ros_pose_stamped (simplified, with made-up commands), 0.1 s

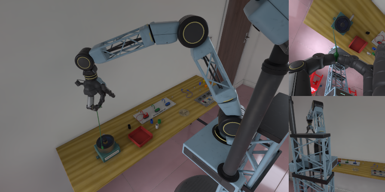R 558 494 480, 1 0 -100, 55 -84 0, 4, tips 0 -16 158, 30 106 172, 0 12 160, -30 110 169. Base. Camera -171 717 1051, 65 -48 -59, -62 -79 -5
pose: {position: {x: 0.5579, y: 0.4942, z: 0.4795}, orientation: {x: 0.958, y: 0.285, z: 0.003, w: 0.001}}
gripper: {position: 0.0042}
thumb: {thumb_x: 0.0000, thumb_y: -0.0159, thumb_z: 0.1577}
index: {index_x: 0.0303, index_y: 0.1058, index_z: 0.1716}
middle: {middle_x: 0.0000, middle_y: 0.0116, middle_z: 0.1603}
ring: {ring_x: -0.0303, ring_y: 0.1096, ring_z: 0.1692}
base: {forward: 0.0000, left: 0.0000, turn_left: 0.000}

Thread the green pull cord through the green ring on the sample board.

pose: {position: {x: 0.5683, y: 0.4399, z: 0.4943}, orientation: {x: 0.978, y: 0.209, z: -0.006, w: 0.002}}
gripper: {position: 0.0001}
thumb: {thumb_x: 0.0000, thumb_y: -0.0126, thumb_z: 0.1561}
index: {index_x: 0.0303, index_y: 0.1107, index_z: 0.1681}
middle: {middle_x: 0.0000, middle_y: 0.0060, middle_z: 0.1570}
ring: {ring_x: -0.0303, ring_y: 0.1114, ring_z: 0.1672}
